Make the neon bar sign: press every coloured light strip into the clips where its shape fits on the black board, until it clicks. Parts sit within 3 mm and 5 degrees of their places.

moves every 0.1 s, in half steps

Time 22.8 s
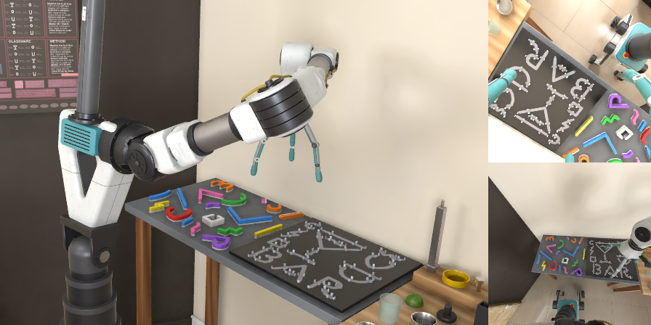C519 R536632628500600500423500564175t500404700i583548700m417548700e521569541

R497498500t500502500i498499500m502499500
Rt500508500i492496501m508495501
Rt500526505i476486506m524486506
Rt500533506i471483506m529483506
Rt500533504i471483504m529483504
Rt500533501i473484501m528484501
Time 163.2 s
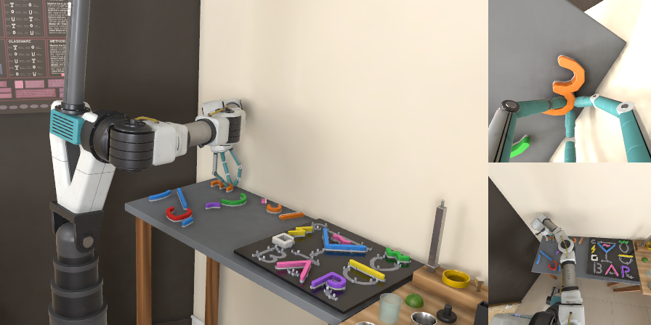C519 R498703781524597509571476566011t500489699i509507699m490507699e491622686

R497488500i480486491m519486491
R499474498
R500452490500504500500
R504434478498508501500t500515495i485487493m515488493
R513428439500520503500t500512496i489489495m511489495
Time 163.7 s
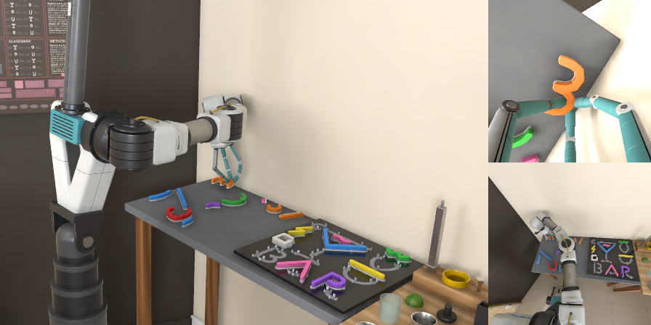C519 R498697780524597508573476564009t500489699i509507699m491507698e492618685

R522436400499534506500
R533456365500544507500t500514495m510489495
R537476347501550509500t500516494i486488493m513488494
R539488339500554507500t500518493i484487492m515487493
R537494337499556508500t500519493i482485491m517486492
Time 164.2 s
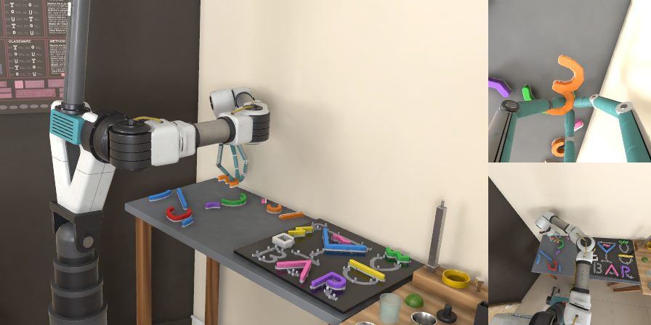C519 R504689754522598503589479540010t500488699i509506699m491506699e513614666

R537496337497556507500
R537498337497556507500m516485492
R536498338496556505500i483485491
R536498338496556505500
R536498338495556504500
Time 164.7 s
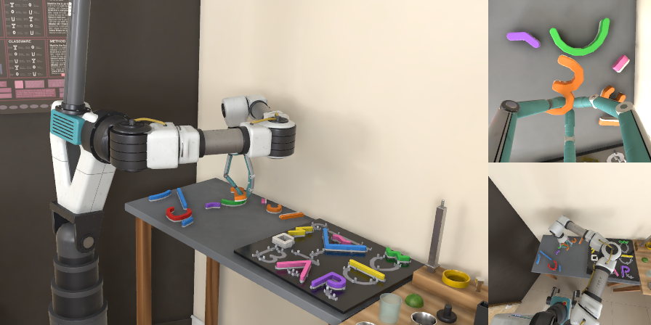C519 R512689720517598495599483502009t500488699i509506699m491506698e528615639

R537498337494556502500
R537498340494556502500
R537498340496554501500t500513495i491489495m509489495
R537498340494554499500t500515494i489487494m511488494
R537496337493554497500t500514495i491489495m509489495
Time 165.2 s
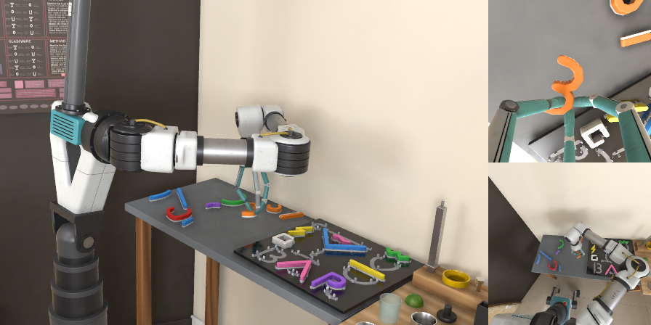C519 R520689685512598487592484464010t500487699i509505699m491505698e533616609

R537496340493556497500t500516494
R537498340493556497500m508490496
R537500340492554496500
R535504344491552494500
R531512362491546494500
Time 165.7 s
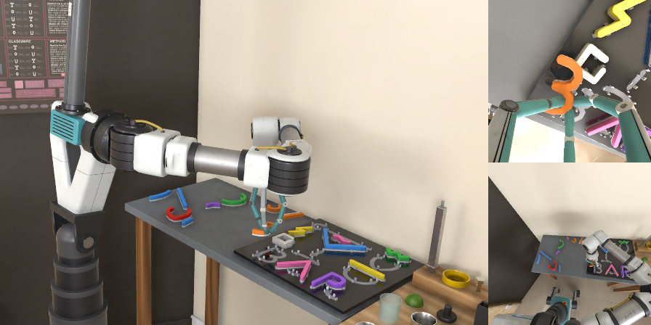C519 R528689651508597479571480432010t500487699i509505699m491505698e529616578

R525520388494538495500
R518522425495526496500
R508520457
Ri491489495m507489496
R498504494499502498500
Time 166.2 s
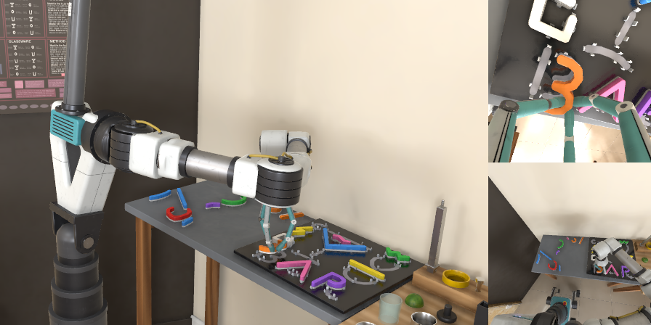C519 R531694635506597474557476421010t500487699i509505699m490505698e524617565

hold
hold
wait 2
Ri492489496m507489496
R498496504
hold
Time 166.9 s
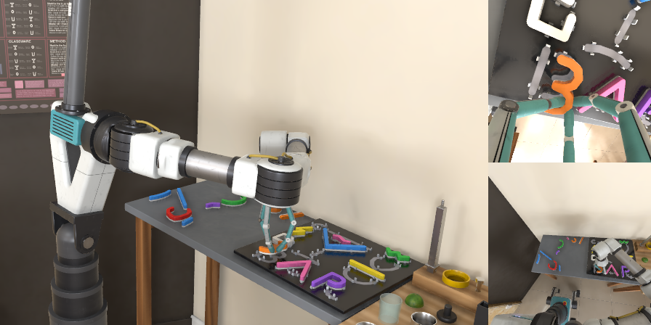C519 R531694635506596474556475421010t500487699i509505699m490505698e524617565

hold
hold
hold
R498498497508502501500
R498498494515502504500
R497498490522502506500
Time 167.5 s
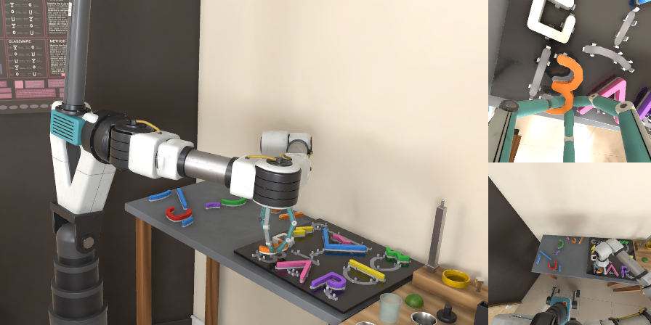C519 R531694635505598479556480420010t500487699i509505699m490505698e523617563

R497498490522502506500
R497508492516502505500
R498518497
R497524500
R497522502
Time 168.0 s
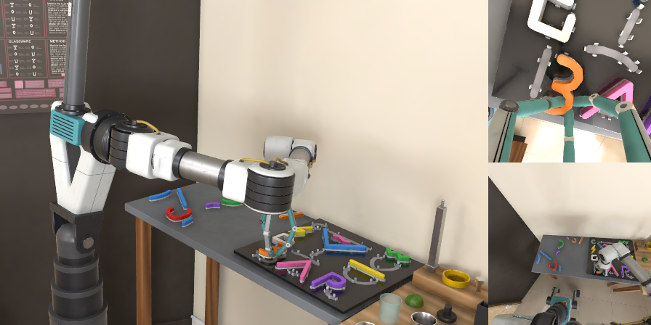C519 R531697634501599488556489418010t500487699i509505699m490505698e519617555

R496516501
R496514501
R497510500
R498506501
Rt500516494i491488495
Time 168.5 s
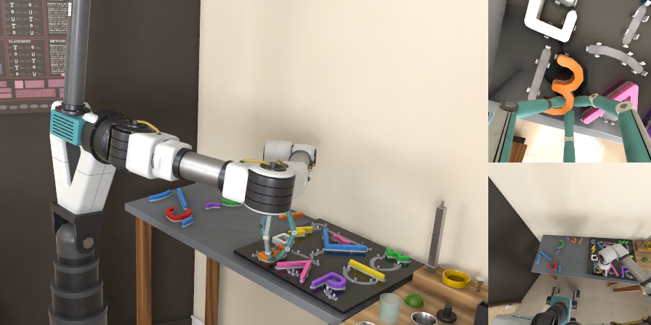C519 R531700634501599488556489418010t500488699i510505699m490505699e519617556

Rt500518494i488486494m510487495
R497500500t500516495i491488495m508488496
Rt500518494i489486494m510487495
Rt500519492i486485492m512485493
Rt500520492i485484492m513484492
Rt500510497i493492497m507492497
R496496501t500500501i500500501m500500501
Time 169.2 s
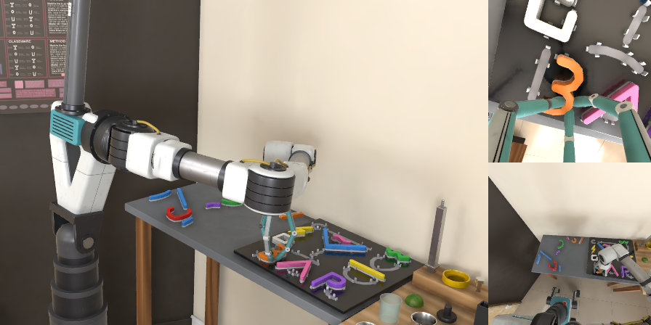C519 R531700634502599488556489418010t500488699i509505699m490505699e519617556

Rt500499500i501501500m499501500
R497496500t500499500i502500500m498500500
R497492500t500498499i502500499m498500499
R497486500t500497500i503500500m497500500
R498478501t500491500i509504500m492504500
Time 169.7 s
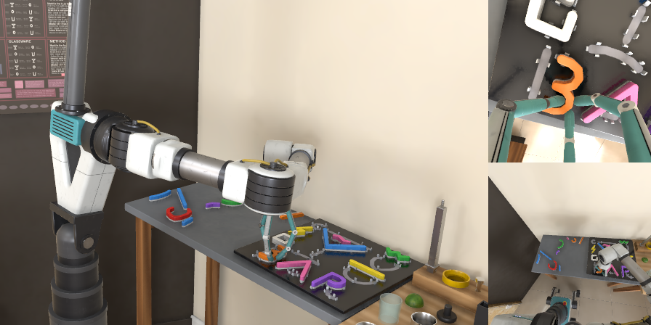C519 R531699634501599488556489418016t500484699i512507699m488506699e519617556

R498472501t500487500i512507500m488507500
R497472502503502500500t500490500m490506500
R495478506508506501500i505504500
R491486511514512502500
R488492518521518505500
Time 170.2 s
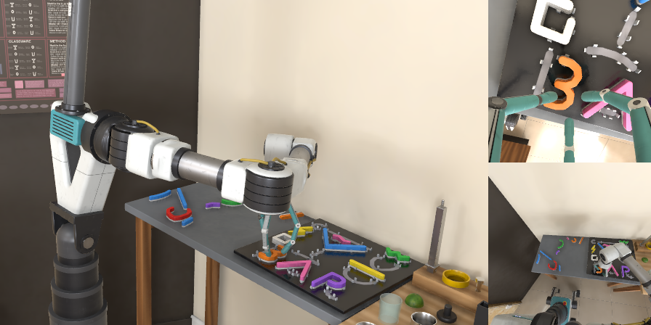C519 R531695635501600491553492416043t500472699i524514699m476513699e518616554

R486496522526522506500
R485496523529524509500
R488496521526522508500
R490498517523518508500
R492502513516512505500
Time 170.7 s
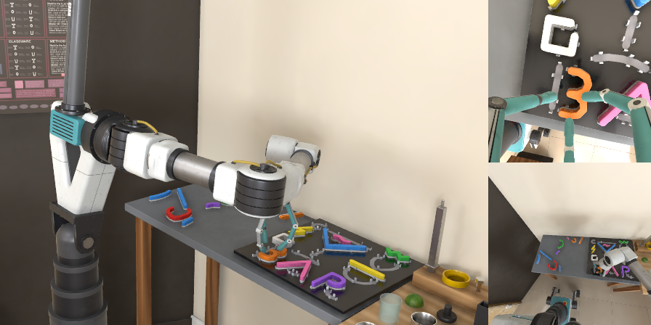C519 R528695641495599510540511409043t500472699i524514699m476513699e513616547

R493510507
R495518504
R497526502
R498532501m500501501
R497540500i502500502
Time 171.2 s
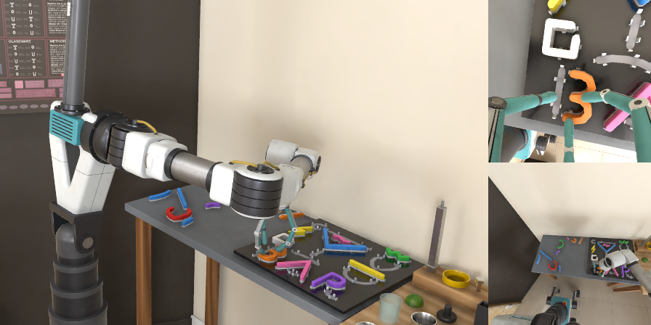C519 R528697642495599514537515408043t500472699i523514698m475513698e512616546

R497542500
Ri501501503m500502503
R497540502i502502504m500503504
R497540502i502503504
Ri502503505m500504505
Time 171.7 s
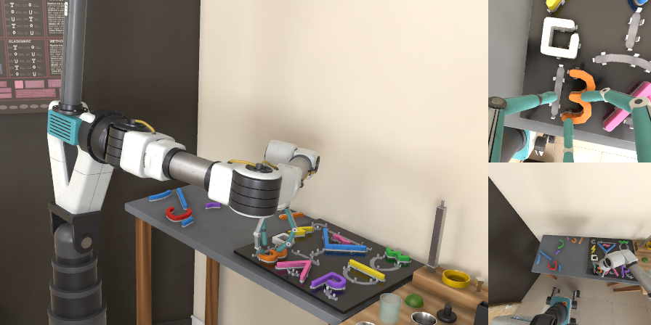C519 R528697642496599513537513408042t500472699i524512697m476512697e513616547

Ri502504505m500505505
R497538502t500502500i501503504m499504504
R497532502t500503500i498501503m502502503
R495520504i498500502m502501502
R489498513
R480478530m502501502
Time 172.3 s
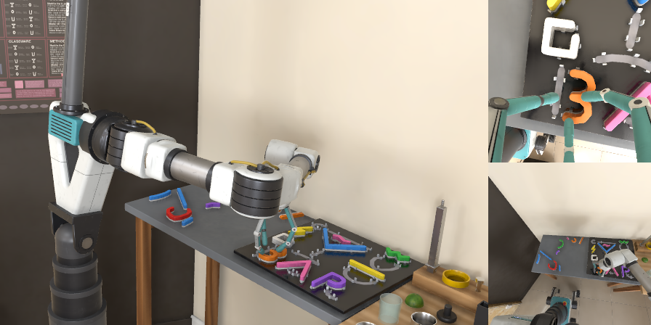C519 R528697642495599513537513408041t500475699i524514699m476514698e513616547

R454470570501496502500
R430468608499494498500t500503500i497498500m502499500e560500593
R410476632498492497500t500509498i491495497m510494497e573502628
R402486640495490496500t500499500i500500501m501500500
R395492638495490496500i502501501m498501501
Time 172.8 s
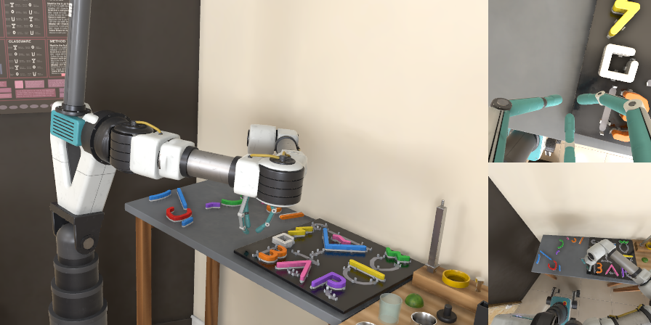C519 R513693666496599511541511410030t500478699i519511699m482511698e525617567

R387496634496490498500t500495501
R381496628498492497500
R377498624498492497500e523504678
R375498620496492498500e508502685
R374498619496490498500e493500685
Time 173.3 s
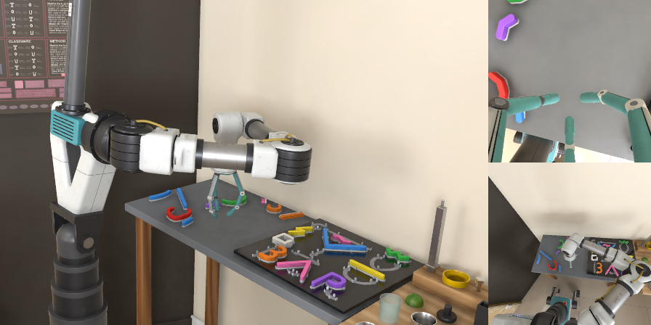C519 R489692692497600507547508412037t500475699i521512700m479512699e533618606

R371498618496490498500e476502688
R371498618498490497500
R371498618498492497500
R371498618496492498500
R371498618497492500500
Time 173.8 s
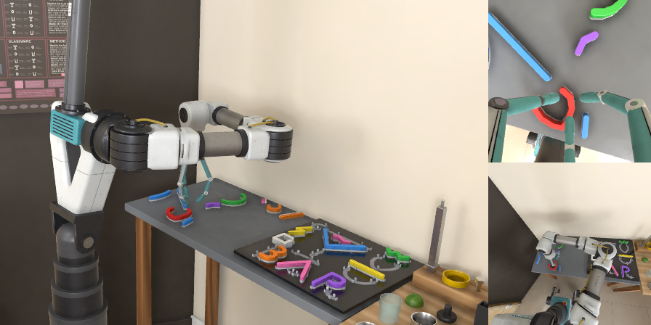C519 R463692717499600503553504415037t500475699i521512700m479512699e525618645

R372498617497492500500
R372502617499490498500
R377510614498490497500
R394522599
R416530578499494498500
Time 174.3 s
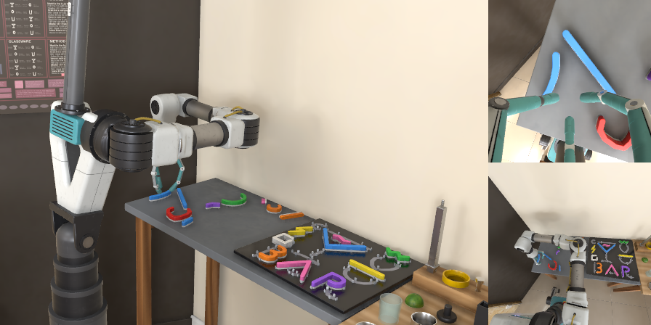C519 R439694741500600500558500418037t500475699i521512700m479512699e504620676

R446528549
R470522524
R487514509
R494506502
hold
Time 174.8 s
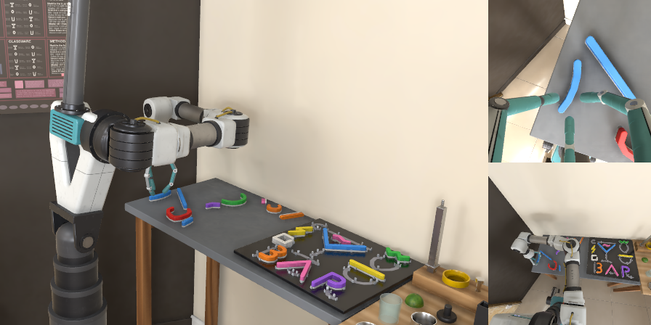C519 R434698745500600500559501419037t500475699i521512700m479512699e497622682

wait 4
R499500498
hold
hold
hold
R496514498t500502500i497498500m502499500
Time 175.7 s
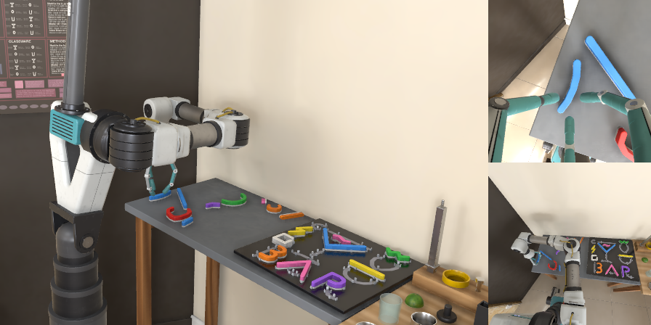C519 R434699745500600501559501419037t500475699i521512700m479512699e497622682

R494528499497500500500t500504500i495497500m504498500
R494532499
R494524499t500504500i495497500m504498500
R497514500t500504500i495497500m504498500
Rm504498500
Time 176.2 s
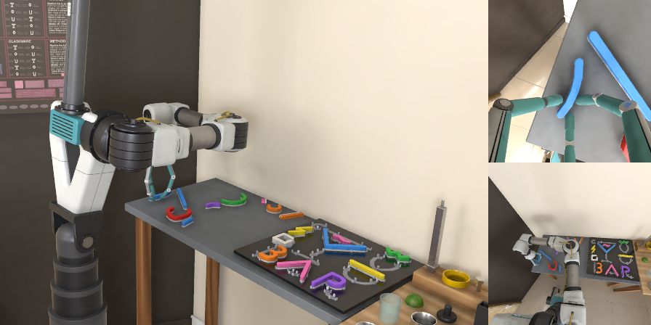C519 R434704745500600499559500419022t500482699i513508700m485509699e496625682

Rt500504500i495497500m504498500
Rt500504500i495497500m504498500
Rm504498500
Rt500499500i500500499m504498500
Ri501500499m504497500
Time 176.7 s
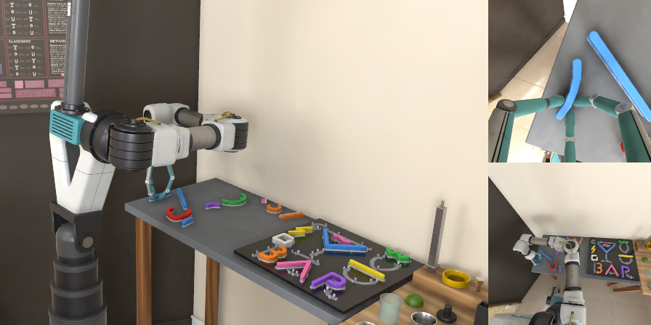C519 R434704745500600499559500419014t500484699i510506700m490507699e496625682

R497496500m504497500
R497488500m504497500
R499476498t500505499i495497498m504497498
R502456496t500512496i487492495m512493494
R511438487500496500500t500518494i479488491m519488490
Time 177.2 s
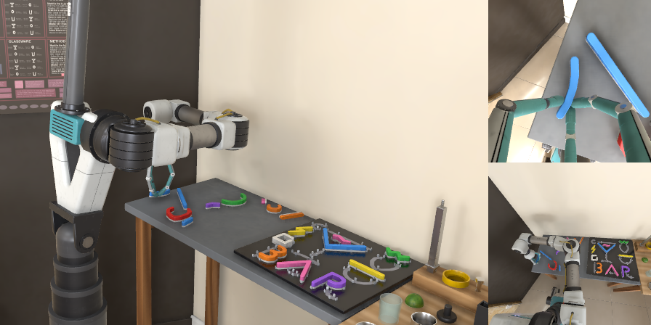C519 R434700745500600500559500419007t500485699i506505698m495505698e497623682

R540430463500486500500t500518493i483489492m517487491
R573434437500474500500t500518494i484488492m516486492
R603454413500464500500
R619472399499460498500t500517494m515486492
R626488391499456498500i485487492
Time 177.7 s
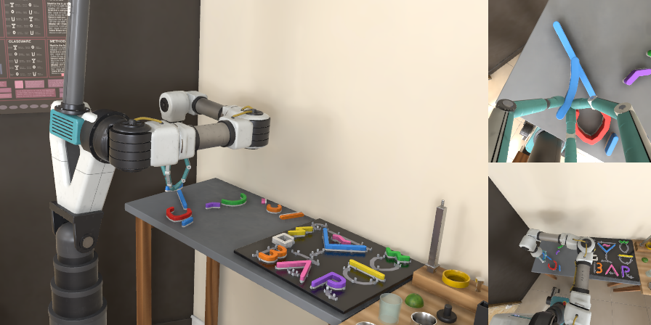C519 R452689730500600500574500433006t500485698i505504698m496505698e511617668

R628494390499456498500
R628496390498456501500
R629496392498456501500m514485492e573492346
R629498392497456500500
R628498390499456498500
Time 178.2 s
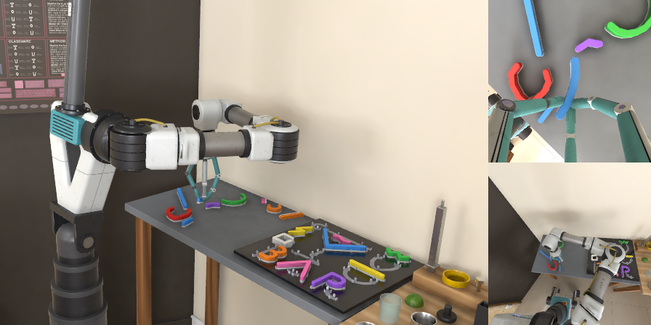C519 R480689707500600500592500460006t500485698i505504698m496504698e529616637

R628498390499456498500i485486492m513484492
R628498390499454498500
R628498390499454498500
R629496392499456498500
R628496390497456500500i487486493m513484492e490494347
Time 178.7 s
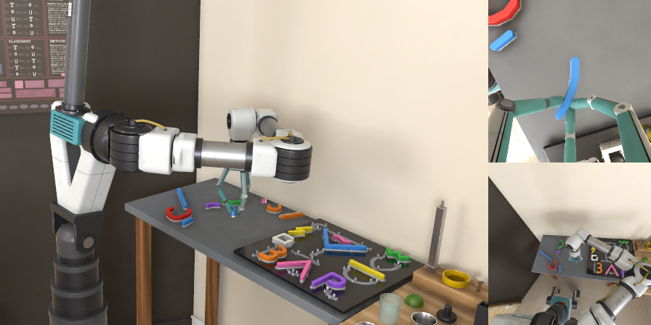C519 R507689684500600501600500491005t500485699i505504698m496504698e533616602

R628496390497456500500e482492355
R626498391499454498500
R629498392499454498500
R629498392499454498500m512484493
R629496392499456498500
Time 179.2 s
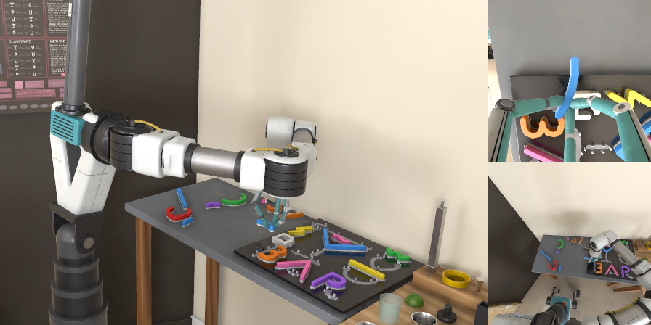C519 R534689661500600500597500523005t500484699i505503698m496503698e528615574

R626500391500456500500
R623504394499456498500
R610514406499462498500
R588522424499468498500i488487493m511484493
R558524451499478498500
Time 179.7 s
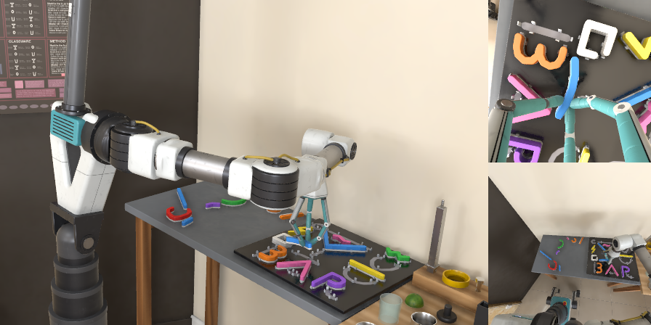C519 R557692641499600500587501549005t500484699i505503698m496503698e522616560

R530520473
R512512489
Rm510483493
R497498500
Ri489486494
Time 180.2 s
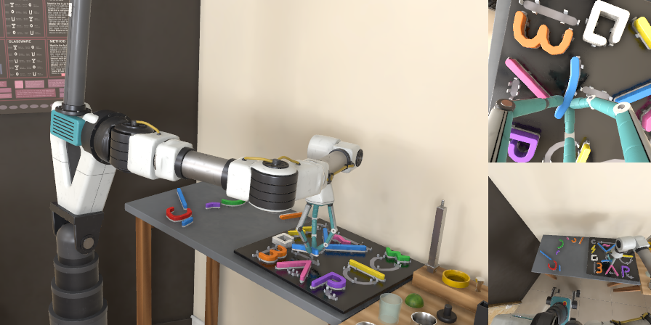C519 R560694638500600499586500552006t500484699i505503698m496503698e521616559

hold
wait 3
R497496502
Rt500520493i490486493m509484493
hold
hold
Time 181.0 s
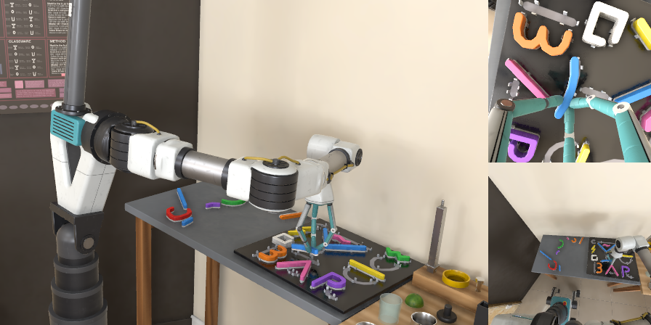C519 R560694639500600499586500552006t500483699i505502698m495502698e521616559

R503496500507504503500
R507498500514506505500
R509508499514506505500
R504518499508504504500i491486494
R500524500
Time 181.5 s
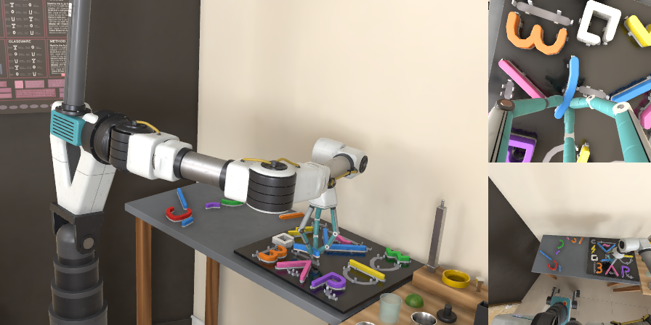C519 R561696639497600506587499549006t500483699i505502698m495502698e520617557

R497522500
R497516500
R497512500
R497510500
hold
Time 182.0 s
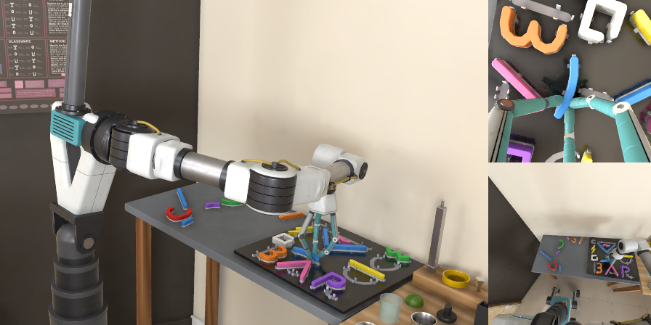C519 R561700639497600506587500549006t500483699i505502698m495502698e520618557

R497502502
Ri492485494m509485494
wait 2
Rt500510497i496493497m505492497
R496496501t500499500i499500500m501500500
Ri501500500m499500500
R496494501t500499500i502500500m499501500
R497488500t500499500i503500500m498500500
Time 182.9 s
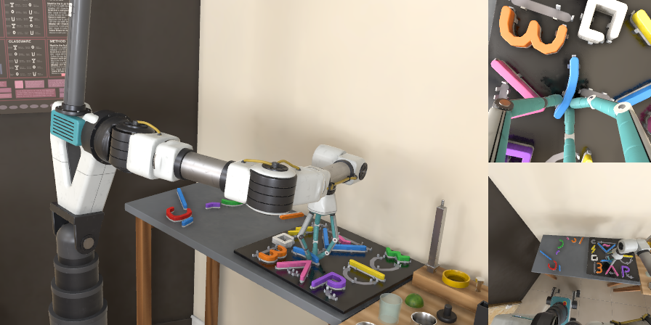C519 R561700639497600506587500549010t500481699i506503698m494504699e520618557

R497482500t500498500i503501500m498501500
R497474500t500491500i513507501m488507500
R496470501500502500500t500488500i515509501m485509500
R497474502500516500500t500492500i512508501e501490502
R495482504498534501500t500499500m493504500
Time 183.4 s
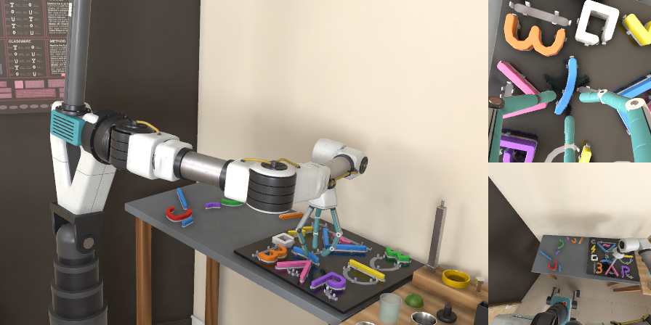C519 R561696639497600506589500545041t500469699i522512699m478512699e520617557

R494490505497560502500t500503500
R491494509497578502500t500503500
R491496509497590502500
R490496510497596502500
R491496509498598504500
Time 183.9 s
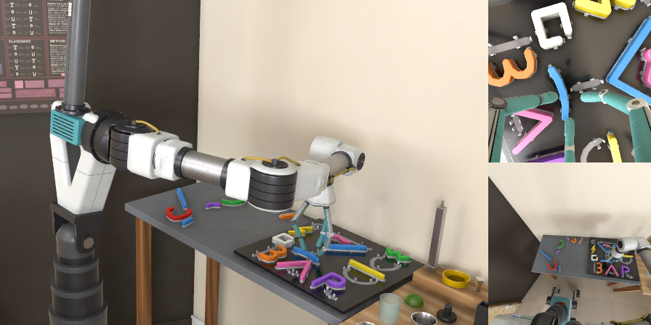C519 R560695641499600505599502488041t500473699i523513699m477513699e520616558

R491496509498598504500
R491496509500598503500
R490496510498598501500
R490496510498598501500e504496505
R490498510500598503500
